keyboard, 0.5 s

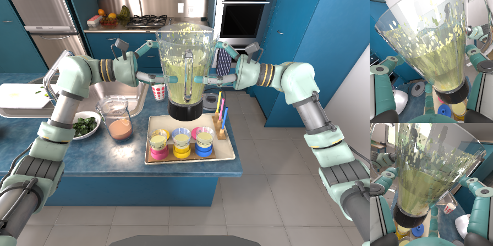R 56 237 481, -97 1 26, 26 10 96, 122, tips 0 -79 145, 51 44 145, -48 37 146. L -47 237 483, 98 6 21, 21 -9 -97, 120, tips 0 79 145, 46 -44 146, -49 -37 146. Base. Head 0 43. Camera 643, 0 69 73, 100 0 0

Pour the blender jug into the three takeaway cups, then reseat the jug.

R> x15 L> x15
